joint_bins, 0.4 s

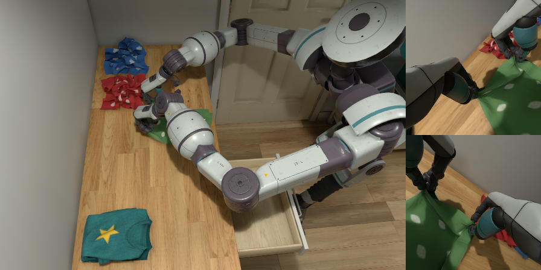R joints 70 61 -45 107 46 -71 43, 753 -377 868, -3 -1 -100, 100 -9 -3, 0, tips 22 47 153, 29 67 155, 4 56 152. L joints 105 12 -86 85 49 -64 52, 795 -207 887, 0 -1 -100, -88 47 0, 0, tips 21 -48 153, 30 -63 155, 7 -53 150. Torso joints 425. Base. Camera 801 720 2019, -17 -59 -79, -98 20 5

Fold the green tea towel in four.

128 128 130 131 124 123 137 0 128 128 128 128 128 128 128 128 128 128 128 128 128 128 128 128 0 128 128 128 128 128 128 128 128 128 128 128 128 128
